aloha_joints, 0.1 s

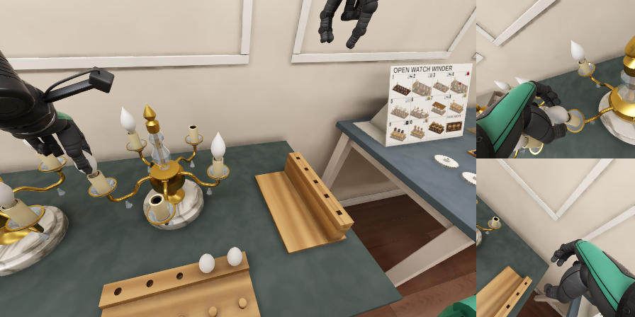R joints 137 62 -92 85 97 -86 13, 537 -330 464, 1 1 -100, 98 20 1, 44, tips 15 17 124, 24 76 125, 6 76 125, -10 40 66, -21 39 60. L joints 103 57 -83 119 61 -93 84, 517 203 249, 1 -3 -100, -91 -42 0, 38, tips 15 -20 124, 24 -74 125, 7 -73 125, -10 -40 66, -21 -39 59. Torso joints 220. Base. Head -14 32. Camera 154 -23 519, 73 -21 -65, -24 -97 4
[1.806, 1.000, -1.456, 2.071, 1.057, -1.629, 1.465, 0.40, 0.015, -0.020, 0.124, 0.024, -0.074, 0.125, 0.007, -0.073, 0.125, -0.010, -0.040, 0.066, -0.021, -0.039, 0.059, 2.386, 1.090, -1.603, 1.490, 1.697, -1.506, 0.235, 0.46, 0.015, 0.017, 0.124, 0.024, 0.076, 0.125, 0.006, 0.076, 0.125, -0.010, 0.040, 0.066, -0.021, 0.039, 0.060, 0.220, 0.000, 0.000, 0.000, -0.250, 0.556]

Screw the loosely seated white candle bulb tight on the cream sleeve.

[1.805, 1.006, -1.454, 2.072, 1.060, -1.611, 1.427, 0.31, 0.015, -0.025, 0.124, 0.024, -0.070, 0.125, 0.007, -0.069, 0.125, -0.010, -0.040, 0.066, -0.021, -0.039, 0.059, 2.386, 1.090, -1.603, 1.490, 1.697, -1.507, 0.235, 0.46, 0.015, 0.017, 0.124, 0.023, 0.077, 0.125, 0.006, 0.076, 0.125, -0.010, 0.040, 0.066, -0.021, 0.039, 0.060, 0.220, 0.000, 0.000, 0.000, -0.250, 0.556]
